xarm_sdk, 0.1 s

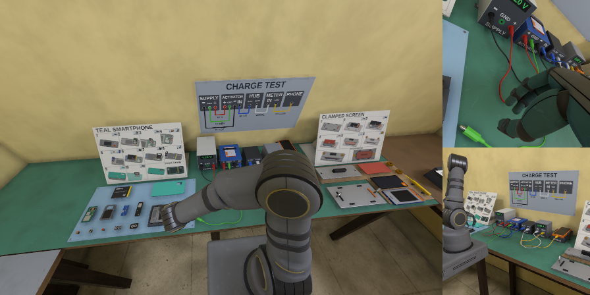R 287 209 88, 1 0 -100, 81 -58 1, 17, tips 13 25 104, 20 55 105, 5 54 105. Base. Head -6 44. Camera 20 151 690, 72 -7 -69, -10 -99 0
arm.set_servo_cartesian([287.3, 209.5, 88.0, 179.4, -0.4, 54.2])
arm.set_gripper_position(178)
arm.move_thumb(13.0, 24.8, 104.3)
arm.move_index(20.2, 54.6, 105.0)
arm.move_middle(5.1, 53.9, 105.3)
base.move(0.0, 0.0, 0.0)
head.move(-5.8, 44.1)

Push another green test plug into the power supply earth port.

arm.set_servo_cartesian([271.3, 210.7, 70.7, 180.2, 0.0, 58.7])
arm.set_gripper_position(182)
arm.move_thumb(13.3, 25.2, 104.4)
base.move(0.2, 0.1, 0.0)
